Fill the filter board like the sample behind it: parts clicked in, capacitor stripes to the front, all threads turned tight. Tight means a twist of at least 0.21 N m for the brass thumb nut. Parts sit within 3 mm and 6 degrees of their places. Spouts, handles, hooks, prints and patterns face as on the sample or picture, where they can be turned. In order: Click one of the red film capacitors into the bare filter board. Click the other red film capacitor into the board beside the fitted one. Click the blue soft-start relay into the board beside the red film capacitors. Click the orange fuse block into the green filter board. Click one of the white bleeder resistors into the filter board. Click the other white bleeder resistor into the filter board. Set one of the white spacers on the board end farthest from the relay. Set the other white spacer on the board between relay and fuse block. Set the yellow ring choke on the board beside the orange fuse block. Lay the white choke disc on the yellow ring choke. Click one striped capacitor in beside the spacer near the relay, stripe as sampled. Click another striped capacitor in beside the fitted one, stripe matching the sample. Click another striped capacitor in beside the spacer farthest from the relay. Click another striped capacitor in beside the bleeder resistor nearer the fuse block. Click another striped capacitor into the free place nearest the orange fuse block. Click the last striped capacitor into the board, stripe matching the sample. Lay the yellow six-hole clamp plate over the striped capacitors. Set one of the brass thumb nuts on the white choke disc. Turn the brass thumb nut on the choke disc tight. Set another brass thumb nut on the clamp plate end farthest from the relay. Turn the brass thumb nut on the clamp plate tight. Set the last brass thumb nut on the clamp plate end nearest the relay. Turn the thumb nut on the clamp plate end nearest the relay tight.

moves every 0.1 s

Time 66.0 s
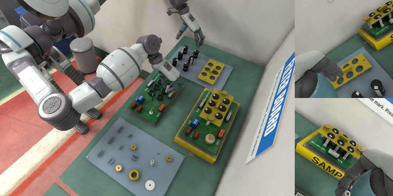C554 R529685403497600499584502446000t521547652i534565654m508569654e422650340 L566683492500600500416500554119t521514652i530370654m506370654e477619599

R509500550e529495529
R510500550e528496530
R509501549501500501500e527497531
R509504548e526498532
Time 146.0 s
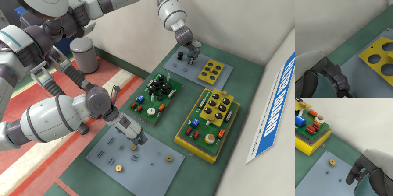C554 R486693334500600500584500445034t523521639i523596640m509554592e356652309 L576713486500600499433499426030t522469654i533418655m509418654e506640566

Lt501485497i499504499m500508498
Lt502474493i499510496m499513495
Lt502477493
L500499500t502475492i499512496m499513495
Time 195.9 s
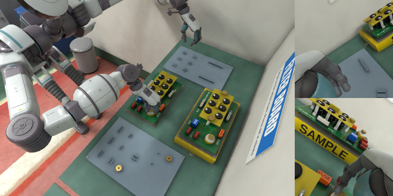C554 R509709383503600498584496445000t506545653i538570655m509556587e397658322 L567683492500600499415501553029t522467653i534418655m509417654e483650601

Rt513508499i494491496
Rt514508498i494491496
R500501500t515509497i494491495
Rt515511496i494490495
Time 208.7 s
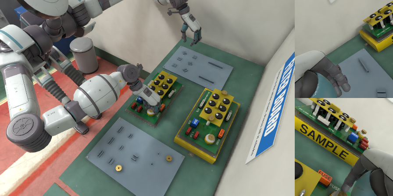C554 R509710383503600498584496446015t521533653i524581655m509556587e397658322 L567683492500600499415501553029t522467653i534418655m509417654e483650601

Rt490501499i510500500
Rt484506500i514494500
Rt485509500i514491500
R500501500t493510500i507491499
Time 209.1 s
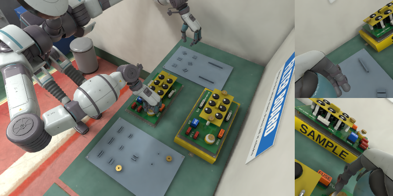C554 R509710383503600498584496445006t504539653i540575655m509556587e397658322 L567683492500600499415501553029t522467653i534418655m509417654e483650601

Rt503512499i498489498
Rt511513498i493487496
Rt512513498i493487496
Rt513508500i495491497
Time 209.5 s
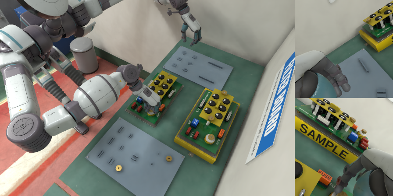C554 R509710383503600498584496445000t506545653i538570655m509556587e397659322 L567683492500600499415501553029t522467653i534418655m509417654e483650601

Ri494491497
Rt514508498i494491496
R500500500t515510497i494491495
Rt516511496i494490495
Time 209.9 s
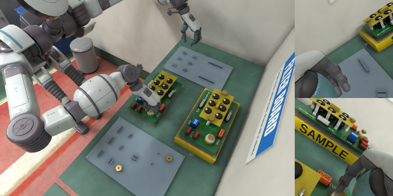C554 R509710383503600498584496445005t510540653i533574655m509556587e397659322 L567683492500600499415501553029t522467653i534418655m509417654e483650601

Rt515512496i493489495
Rt514514496i494488496
Rt513515496i496487496
hold
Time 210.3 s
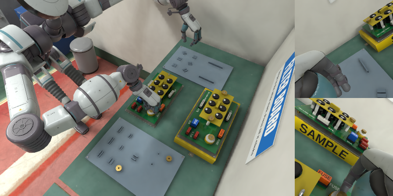C554 R509710383503600498584496445010t518536654i525577655m509556587e397659322 L567683492500600499415501553029t522467653i534418655m509417654e483650601

Rt504499499i498503499
Rt502496499i500505499
Rt499497499i502504500
Rt493500500i507501501
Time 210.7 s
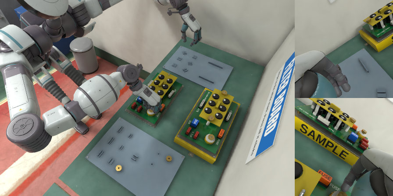C554 R509710383503600498584496446016t520533653i525582655m509556587e397659322 L567683492500600499415501553029t522467653i534418655m509417654e483650601

Rt486505500i513496500
Rt484509500i515492500
Rt489510500i510491500
Rt499510500i502490499
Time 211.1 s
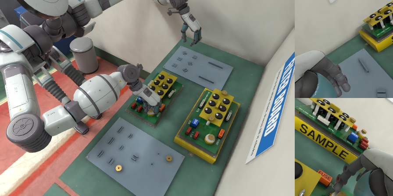C554 R509710383503600498584496445003t503541653i541574655m509556587e397659322 L567683492500600499415501553029t522467653i534418655m509417654e483650601

Rt508513499i494487497
Rt512514498i492486495
Rt514509499i494490496
Ri494490496
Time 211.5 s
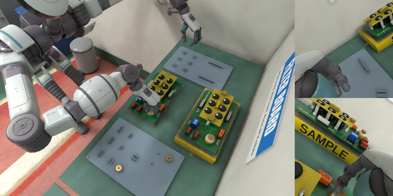C554 R509710383503600498584496445000t505544653i538571655m509556587e397659322 L567683492500600499415501553029t522467653i534418655m509417654e483650601

Rt515509499i494490496
Rt514510498i493490496
Rt514511496i493489495
Rt514513496i494488495
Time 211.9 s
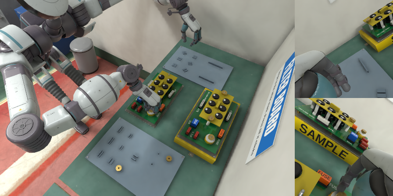C554 R509710383503600498584496445007t513539654i531575655m509556587e397659322 L567683492500600499415501553029t522467653i534418655m509417654e483650601

Rt513514495i494487495
Rt512515495
Rt510516495i497486495
Rt503499500i498502500
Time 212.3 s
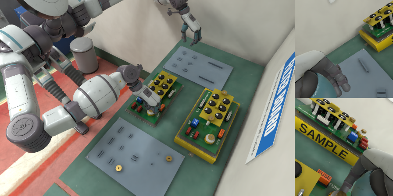C554 R509710382503600498584496445010t521536653i524577655m509556587e397659322 L567683492500600499415501553029t522467653i534418655m509417654e483650601

Rt501497500i499505500
Rt500496500i501505500
Rt495498499i505503499
Rt488502500i511499500
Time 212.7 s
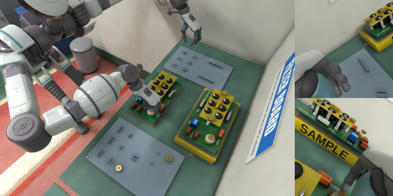C554 R509710383503600498584496446016t520533653i525582655m509556587e397659322 L567683492500600499415501553029t522467653i534418655m509417654e483650601

Rt484507500i515494500
Rt486509500i513491500
Rt495510499i505491499
Rt505512499i497488498
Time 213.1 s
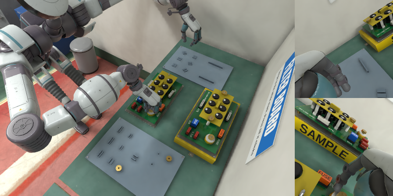C554 R509710383503600498584496445003t503541653i541573655m509556587e397659322 L567683492500600499415501553029t522467653i534418655m509417654e483650601

Rt511514498i492486496
Rt514509500i494490497
hold
Rt513508499i495491497
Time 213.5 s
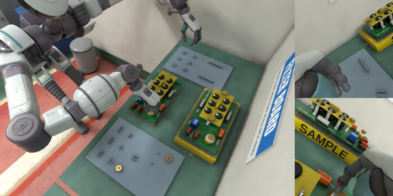C554 R509710383503600498584496445000t507543654i538570655m509556587e397658322 L567683492500600499415501553029t522467653i534418655m509417654e483650601

Rt513509498i493491496
Rt514510497
Rt514511496i493490495
Rt515513496i494489495
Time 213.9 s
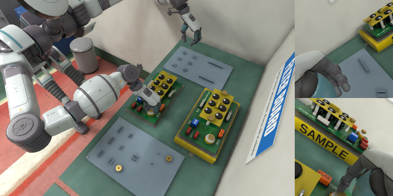C554 R509710383503600498584496445007t513539653i530575655m509556587e397658322 L567683492500600499415501553029t522467653i534418655m509417654e483650601

Rt514514495i494488495
Rt513515495
Rt505500500i497501500
Rt502498500i499504500
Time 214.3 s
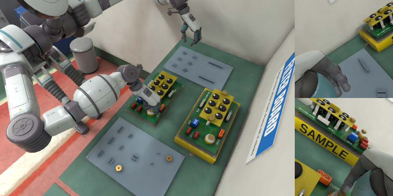C554 R509710383503600498584496445012t520535654i524578655m509556587e397659322 L567683492500600499415501553029t522467653i534418655m509417654e483650601

Rt501496500i500505500
Rt498498499i503503500
Rt491500499i509500500
Rt485505500i514495500
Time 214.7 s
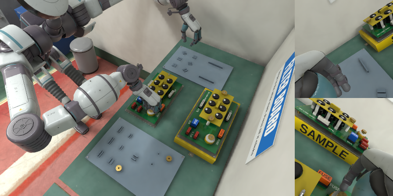C554 R509710383503600498584496445015t515533653i530581655m509556587e397659322 L567683492500600499415501553029t522467653i534418655m509417654e483650601

Rt484509500i514492500
Rt491510500i508491500
Rt501511499i500490498
R500501500t510513499i494487497
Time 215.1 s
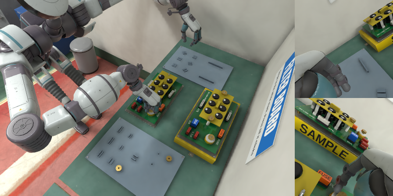C554 R509710383503600498584496445000t504544653i540570654m509556587e397659322 L567683492500600499415501553029t522467653i534418655m509417654e483650601

Rt512514498i492486495
Rt513509500i494490497
Rt513508499i494491496
Rt514508498
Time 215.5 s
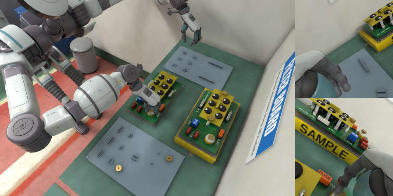C554 R509710383503600498584496445001t507543653i536572655m509556587e397659322 L567683492500600499415501553029t522467653i534418655m509417654e483650601

Rt515509498i494491496
Rt515511497i493490495
Rt516512496i493489495
Rt515513496i494488495
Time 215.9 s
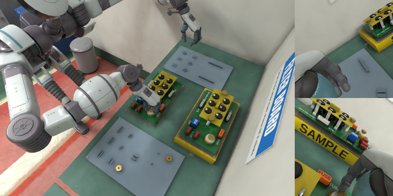C554 R509710383503600498584496445008t513538653i528577655m509556587e397659322 L567683492500600499415501553029t522467653i534418655m509417654e483650601

Rt514515495
Rt512516496i499486496
Rt504499500i498502500
Rt501496500i499505500
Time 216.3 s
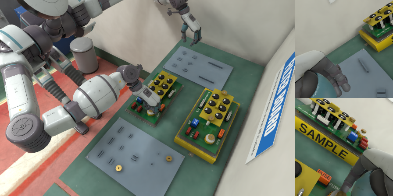C554 R509710382503600498584496445011t521536653i524579655m509556587e397659322 L567683492500600499415501553029t522467653i534418655m509417654e483650601

Ri501504500
Rt494499500i506501500
Rt487503500i512497500
Rt484508500i515493500
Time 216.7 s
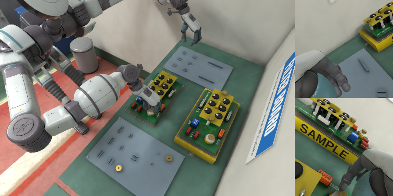C554 R509710383503600498584496445014t511534654i533580655m509556587e397659322 L567683492500600499415501553029t522467653i534418655m509417654e483650601

Rt488510499i511491499
Rt497510499i503491499
Rt507512499i496488497
Rt512514498i493486496
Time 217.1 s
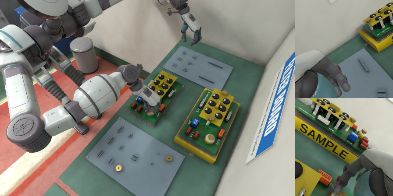C554 R509710383503600498584496445000t505544653i539570654m509556587e397659322 L567683492500600499415501553029t522467653i534418655m509417654e483650601

Rt513509500i494490497
Rt513508500
Rt513509499i494491496
Rt514510497i494490495
